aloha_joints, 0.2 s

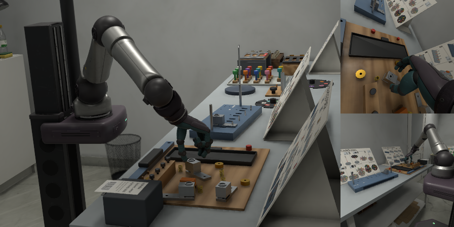R joints 55 50 4 64 35 74 -109, 489 -379 67, 0 0 -100, 71 70 0, 46, tips 15 16 124, 23 78 125, 6 78 125, -10 40 66, -21 39 60. Torso joints 577. Base. Camera 717 -1793 568, -19 95 -25, 98 18 -6
[0.955, 0.875, 0.068, 1.112, 0.613, 1.296, -1.903, 0.48, 0.015, 0.016, 0.124, 0.023, 0.078, 0.125, 0.006, 0.078, 0.125, -0.010, 0.040, 0.066, -0.021, 0.039, 0.060, 0.577, 0.000, 0.000, 0.000]

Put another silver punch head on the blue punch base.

[0.957, 0.895, 0.072, 1.128, 0.615, 1.267, -1.924, 0.45, 0.016, 0.016, 0.124, 0.023, 0.077, 0.125, 0.006, 0.077, 0.125, -0.010, 0.040, 0.066, -0.021, 0.039, 0.060, 0.577, 0.000, 0.000, 0.000]
